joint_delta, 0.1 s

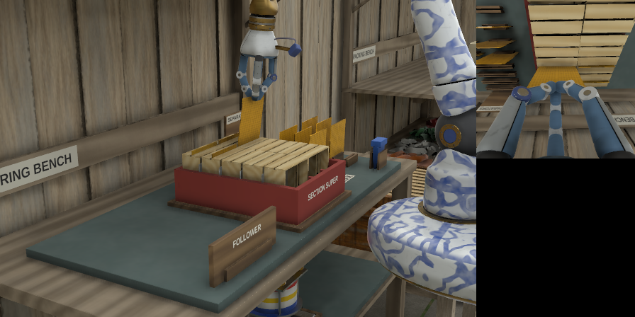R joints 18 15 26 87 -7 74 -50, 525 29 1111, 10 2 -99, 51 86 7, 0, tips 0 -7 146, 6 4 146, -8 5 146. Torso joints 507. Base. Camera -204 1318 1373, 50 -82 -27, -86 -51 -1

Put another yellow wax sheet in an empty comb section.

R496519498480494518500501t500508496i490494493m510493494 B500500500
